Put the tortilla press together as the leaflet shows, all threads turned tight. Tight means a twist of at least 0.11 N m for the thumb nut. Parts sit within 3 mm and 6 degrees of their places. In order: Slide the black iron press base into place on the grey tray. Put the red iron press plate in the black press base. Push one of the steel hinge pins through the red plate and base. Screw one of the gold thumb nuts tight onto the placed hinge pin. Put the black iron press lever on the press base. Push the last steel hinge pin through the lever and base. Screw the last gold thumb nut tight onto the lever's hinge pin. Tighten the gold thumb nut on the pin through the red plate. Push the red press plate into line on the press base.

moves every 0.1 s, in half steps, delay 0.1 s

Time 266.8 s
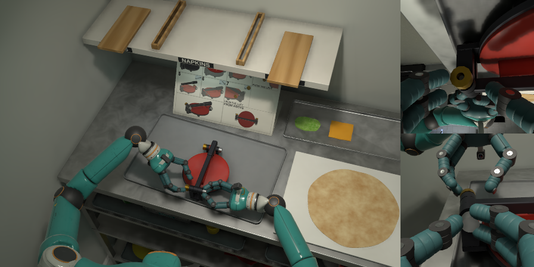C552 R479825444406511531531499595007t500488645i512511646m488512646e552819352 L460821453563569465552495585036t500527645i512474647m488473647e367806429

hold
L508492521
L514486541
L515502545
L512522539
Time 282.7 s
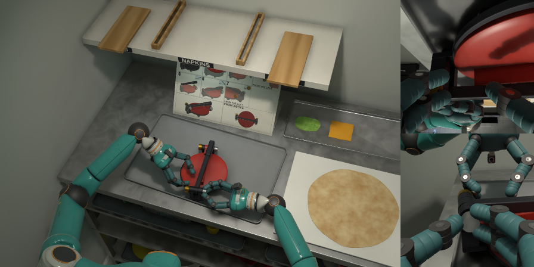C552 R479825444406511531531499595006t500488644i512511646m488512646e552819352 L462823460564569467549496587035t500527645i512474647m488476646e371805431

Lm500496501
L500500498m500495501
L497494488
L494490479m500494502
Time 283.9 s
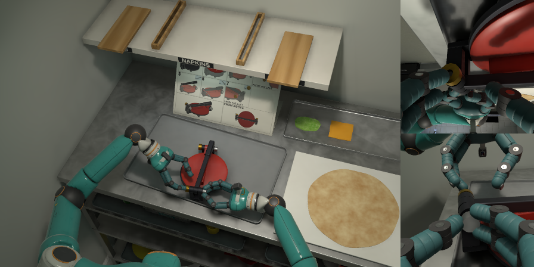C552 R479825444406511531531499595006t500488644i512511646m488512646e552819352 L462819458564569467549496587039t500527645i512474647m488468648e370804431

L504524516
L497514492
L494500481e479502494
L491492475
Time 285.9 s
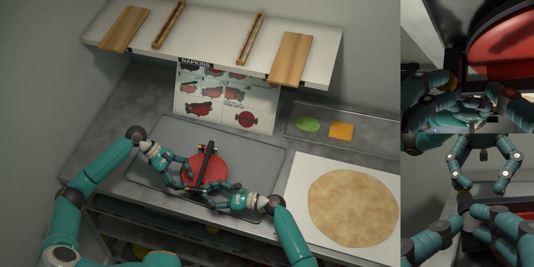C552 R479825444406510531531499595006t500488645i512511646m488512646e552819352 L461822454565569468548495587031t500527645i512474647m488484643e366806429

L501486508m500484504
L510482535m500494501
Rt500513494i500490496m500485493 L515502545m500501500
L512522539m500504499
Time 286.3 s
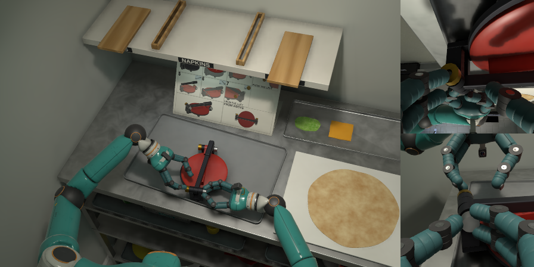C552 R479825444406510531531499595007t500488645i512511646m488512646e552819352 L462819457564569467549496587038t500527645i512474647m488470647e370804431

L504522516
L497514492
L494502481
L492492477
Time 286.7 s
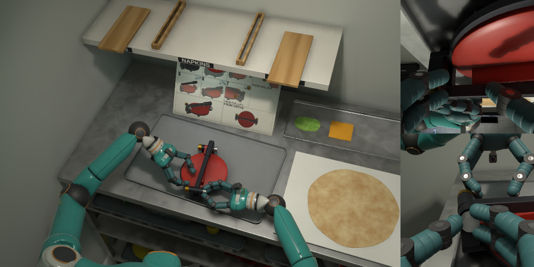C552 R479825444406510531531499595007t500488645i512511646m488512646e552819352 L462823460564569467549496587035t500527645i512474647m488476646e370805430

L491496471
L493504469m500494502
L493506473m500492502e477506492
L493504475m500486504
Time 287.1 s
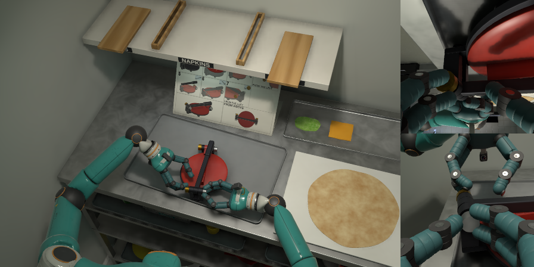C552 R479825444406510531531499595006t500488645i512510646m488512646e552819352 L461822454565569468548495587031t500527645i512474647m488484643e366806429

L494504483m500483505
Lm500490502
Lm500500499
L500500500m500504499
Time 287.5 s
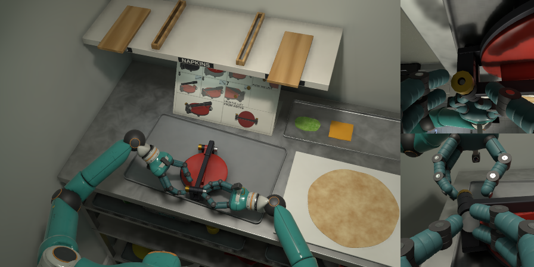C552 R479825444406510531531499595007t500488645i512511646m488512646e552819352 L460822451564569467549496587038t500527645i512474647m488469648e364807428

hold
hold
hold
Lm500501500
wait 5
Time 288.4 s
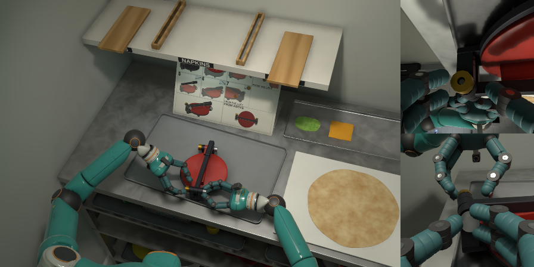C552 R479825444406510531531499595007t500488645i512510646m488512646e552819352 L460822451564569467549496587036t500527645i512474647m488474647e365807428

hold
hold
hold
hold
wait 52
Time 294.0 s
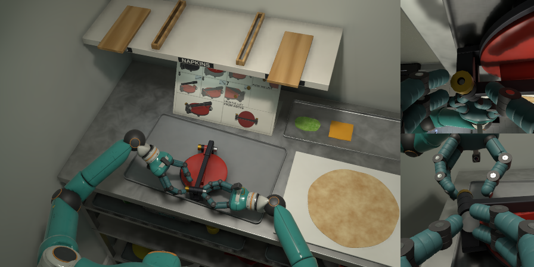C552 R479825444406510531531499595007t500488645i512511646m488512646e552819352 L460822451564569467549496587036t500527645i512474647m488474647e365807428

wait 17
R500500500500498500500
R500500502500494500500
R500500502500490500500
R500500502500488500500
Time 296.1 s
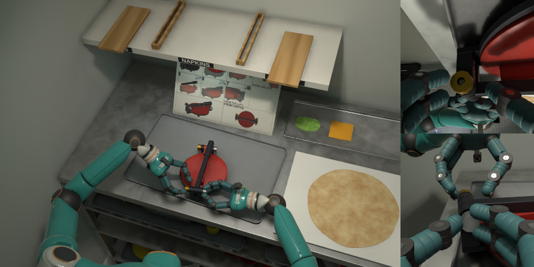C552 R479825444405510528528499596007t500488645i512510646m488512646e551818354 L460822451564569467549496587036t500527645i512474647m488474647e365807428

R500500502500490500500
R498500500500494500500
hold
R498500500500498498500
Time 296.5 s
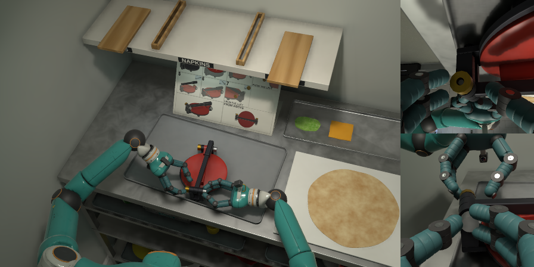C552 R479825444403510523523499597007t500488645i512510646m488512646e549818357 L460822451564569467549496587036t500527645i512474647m488474647e365807428

hold
hold
hold
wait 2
Rt500515493 L500496500500492500500
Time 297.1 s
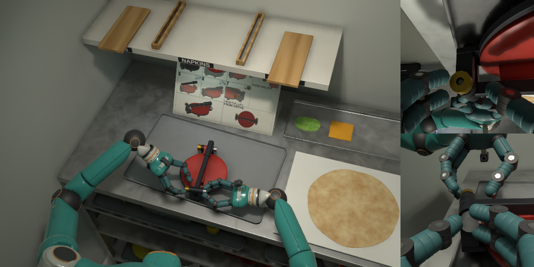C552 R479825444403511522522499598007t500487645i512510645m488512646e549817357 L460822451564569467549496587036t500527645i512474647m488474647e365807428

L500490502500486500500
L504484520500490500500
L508484539
L511502545
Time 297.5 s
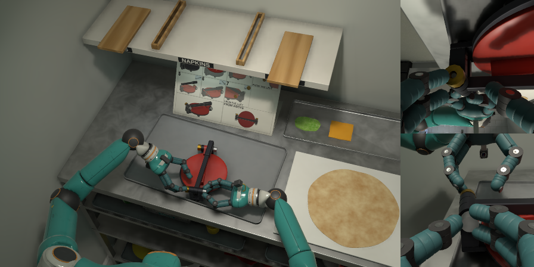C552 R479825444403511522522499598007t500488645i512510645m488512646e549817357 L461819456566569472543496590036t500527645i512474647m488474647e365805429

L508522539
L502524516
L499514492502498500500
L496500478
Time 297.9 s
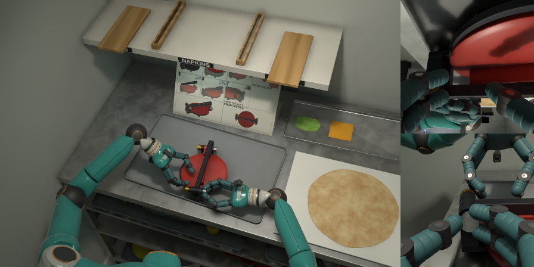C552 R479825444403511522522499598007t500488645i512510645m488512646e549817357 L462823460566569472543496590035t500527645i512474647m488475646e368806430

L493492475
L495496470m500495501
L495502466m500492502
L495496468m500486503
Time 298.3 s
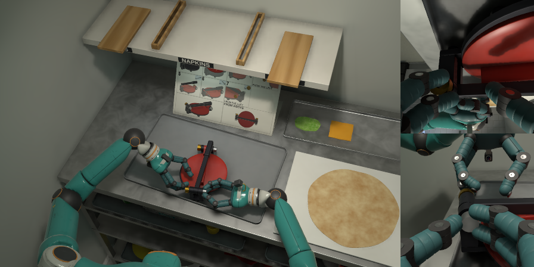C552 R479825444403511522522499598006t500487645i512510645m488512646e549817357 L461822455567569473542495591030t500527645i512474647m488486643e364807428

L496492476498502500500m500482505
L501486506m500481504
L508484535m500492502
L511500547m500502500
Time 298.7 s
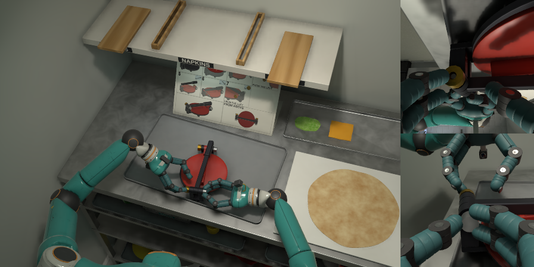C552 R479825444403511522522499598006t500487645i512510645m488512646e549817357 L461819456567569472542495590039t500527645i512474647m488468647e365805429

L508522539m500505499
L502522516m500505499
L497514492
L496500480
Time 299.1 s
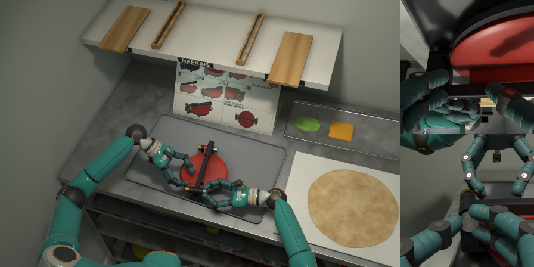C552 R479825444403511522522499598006t500487645i512510645m488512646e549817357 L462823460567569472543496590036t500527645i512474647m488475646e368806429

L495492474
L495496470m500496501
L493504469m500493502
L493500471m500489503
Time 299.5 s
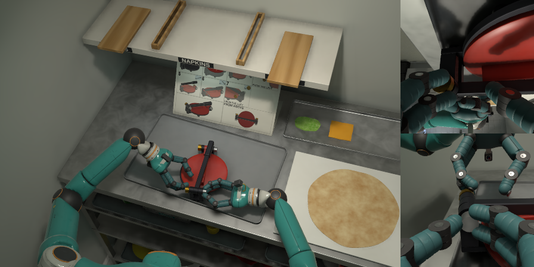C552 R479825444403511522522499598006t500487645i512510645m488512646e549817357 L461822455567569473542495591031t500527645i512474647m488484644e364807428

L495494474m500485504
Rt500516493i500492498m500485493 L496496484m500483504
Lm500493501
Lm500501500
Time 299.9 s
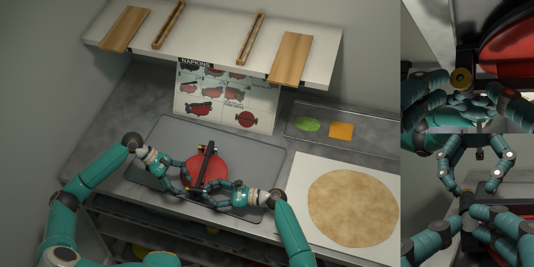C552 R479825444403511522522499598007t500487645i512510645m488512646e549817357 L460821451567569472542495590038t500527645i512474647m488469647e363808427

Lm500504499
Lm500504499
L500498504
Rt500515493i500493498m500486493 L504490522
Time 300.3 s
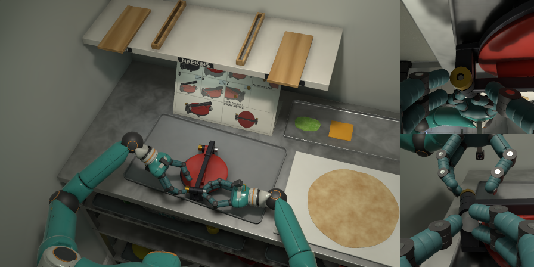C552 R479825444403511522522499598007t500487645i512510645m488512646e549817357 L460821452567569472542495590036t500527645i512474647m488473646e363807427

L510486539m500501500
Ri500494498 L511504545
Rm500487494 L508524539
L502524518
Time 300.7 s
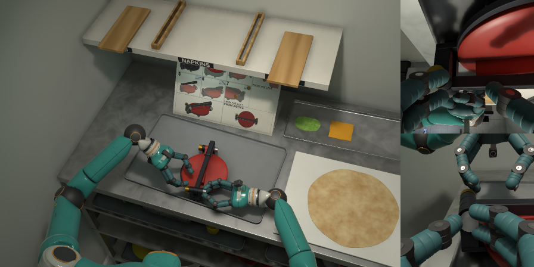C552 R479825444403511522522499598007t500487645i512510645m488511646e549817357 L462822460567569472543496590036t500527645i512474647m488474646e368805430

Rm500486494 L497514494
L494500479
L493492473e479498494
L495496470m500495501e479500494
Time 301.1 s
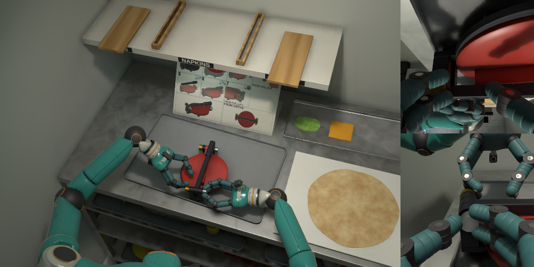C552 R479825444403511522522499598007t500487645i512510645m488511646e549817357 L461822457567569472542495591033t500527645i512474647m488480645e366806429

L495504468m500492502
R498500500 L495502470m500490503
L496494480m500486504
L501488506m500483505
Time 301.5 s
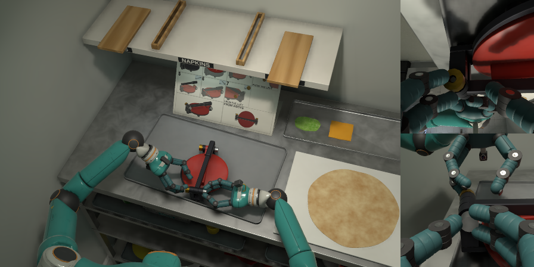C552 R479825444403511522522499598007t500487645i512510645m488511646e549817357 L460821452567569472542496590034t500527645i512474647m488477646e363807428

L508484535m500494501
L511500545m500501499
L508522539m500504499
L502524518m500504499
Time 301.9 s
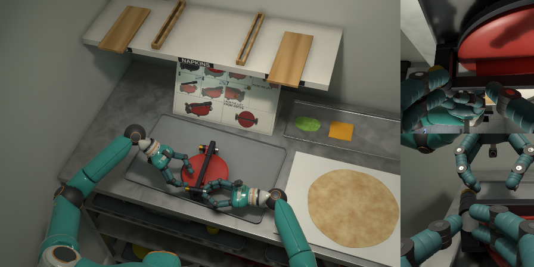C552 R479825444403511522522499598007t500487645i512510645m488511646e549817357 L462822460567569472543496590037t500527645i512474647m488472647e368805430

L497514492
L494500479
L493492475
L495496470m500495502
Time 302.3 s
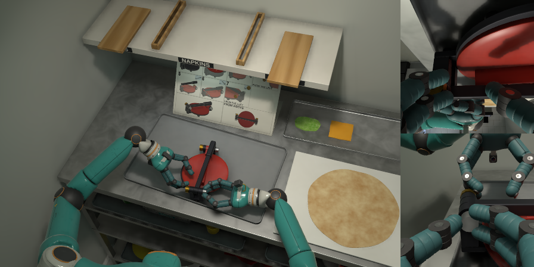C552 R479825444403511522522499598007t500487645i512510645m488511646e549817357 L461822457567569472542495591033t500527645i512474647m488480645e366806429

Rt500516492i500495499m500486493 L495504468m500492502
L495506468m500488503
L495504470m500484504
L496504480m500480505
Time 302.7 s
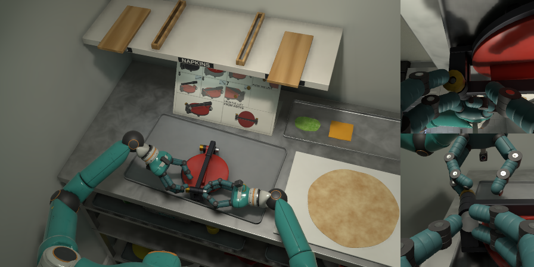C552 R479825444403511522522499598007t500487645i512510645m488511646e549817357 L460822452567569473542495591031t500527645i512474647m488484643e363808427

Rt500517491i500494499 Lm500481505
Lm500498500
Rm500485493 Lm500505499
Rt500518491 Lt500496500i500504500
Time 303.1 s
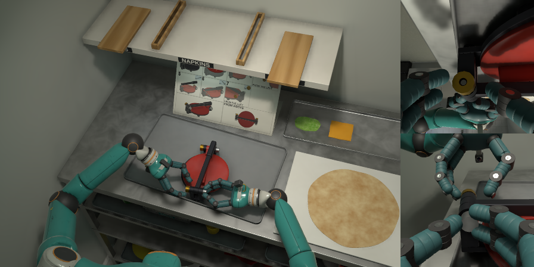C552 R479825444403510522522499597007t500487645i512510645m488511646e549817357 L460822451567569472542495590038t500527645i512474647m488469647e362808427

L498500500492500501500m500506499
L498502500484500504500t500496500m500506500
L498504502476500504500m500505500
L498506502468498505500t500498500i500502500m500501500
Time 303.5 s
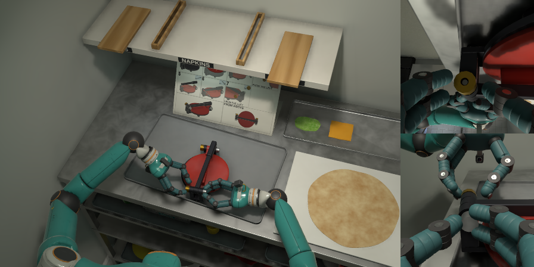C552 R479825444403511522522499597007t500487645i512510645m488511646e549817357 L460823451565567465542506590029t500523645i512478647m488476647e364808428

L498508500467498507500t500493499i500506499m500504499
L500508500467500507500t500500501i500501500m500502500
L498506500466500505500t500501500i500499500
L498508500464498506500
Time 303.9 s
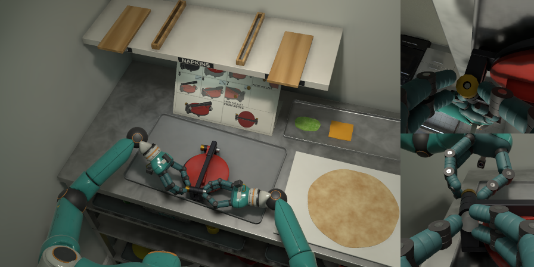C552 R479825444403511522522499597007t500487645i512510645m488511646e549817357 L460824450563559449541532586024t500521646i512480646m488479646e370808429

L498508502467498507500t500502500
L498506500469500507500
L498506500472498505500
L500506500480498504500t500496500i500504500m500504500
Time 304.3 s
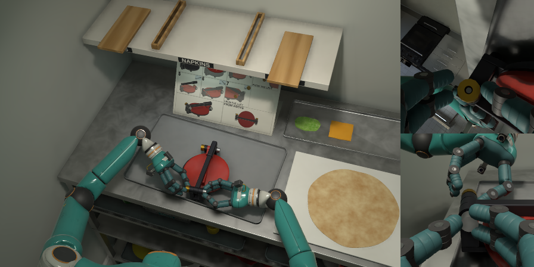C552 R479825444403510522522499597007t500487645i512510645m488511646e549817357 L459825450561548436537553576027t500522646i512479646m488479647e376808429

Lt500495500i500510500m500505500
Lt500495500i500507500m500505500
L498500500502500500500t500495500i500505500m500505500
Lt500501500i500503500m500505500
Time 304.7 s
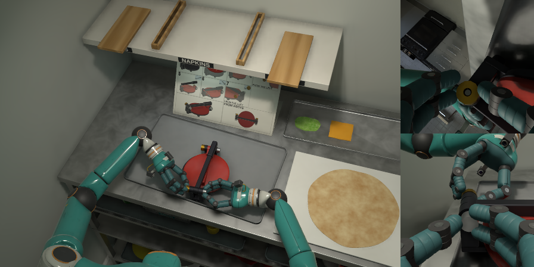C552 R479825444403510522522499597007t500487645i512510645m488511646e549817357 L459826450560546435536556574017t500519646i512486647m488483647e376808430

L500500500504500500500t500496498i500503499m500503499
L500500500506500499500t500486494i500509496m500509496
Ri500495500 L500500500514500497500t500478491i500514494m500514494
L498498498522500496500t500483493i500509496m500512495e476496498
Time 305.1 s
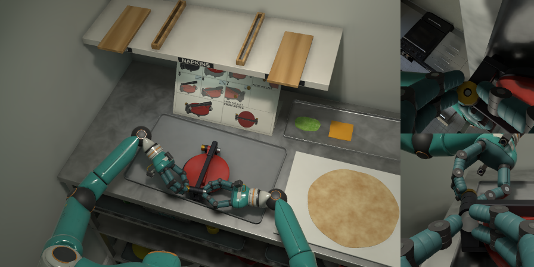C552 R479825444403510522522499597007t500487645i512510645m488511646e549817357 L460826450561549438537551577010t500516645i512493644m488484647e375809429

L498496498528500495500t500484493i500506498m500514494
L498498496532500495500t500483492i500503499m500517493
L498498496533500493500t500480490i500504498m500519492
L498498496530500495500t500479490i500504498
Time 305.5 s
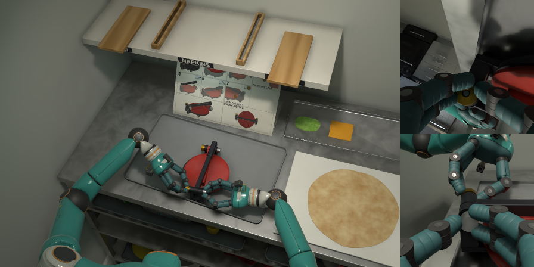C552 R479825444403510522522499598007t500487645i512510645m488511646e549817357 L460825450563560451539531587006t500515645i512500641m488484646e369808428

Rt500518491i500497500m500486493 L498498498518500496500
hold
Lt500480490
hold
L498500498502500500500t500481491i500499500
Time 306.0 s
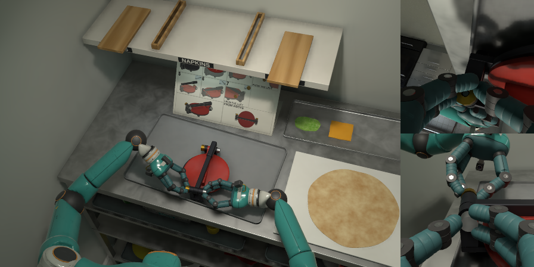C552 R479825443403510522522499598007t500487645i512510645m488511646e549817357 L460825450564562456539523589005t500515645i512503640m488484646e367809428

L498500498512500499500
L498498496524500498500
L498498496530500495500
L498500496532500495500
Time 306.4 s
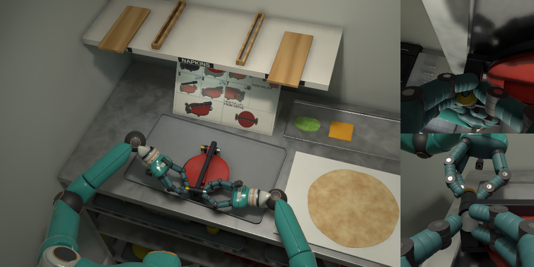C552 R479825443403510522522499598007t500487645i512510645m488511646e549817357 L459825450565566463540511591005t500515645i512502640m488484646e363809426

L498500496532500495500
L498500496530500495500
L498500496520500496500
hold
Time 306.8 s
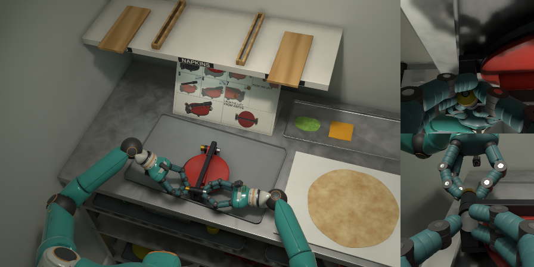C552 R479825443403510522522499598007t500487645i512510645m488511646e549817357 L460825450568570479540489591005t500515645i512502640m488484646e359810425

hold
hold
L498502496512500499500e486496497
L498502496524500496500
